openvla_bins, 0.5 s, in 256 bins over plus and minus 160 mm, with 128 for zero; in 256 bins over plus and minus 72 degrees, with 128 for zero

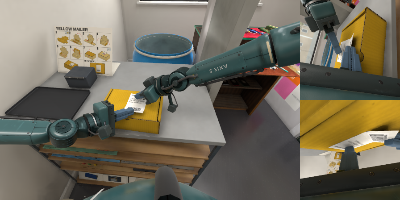R -48 -17 541, -68 22 70, -48 59 -65, 0. L -73 42 482, 74 -22 64, -6 92 38, 0. Base. Head 6 43. Camera 1301, 0 -73 -68

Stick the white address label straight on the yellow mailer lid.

128 134 133 128 128 128 2 128 128 128 128 128 128 21 128 128 128 128 128
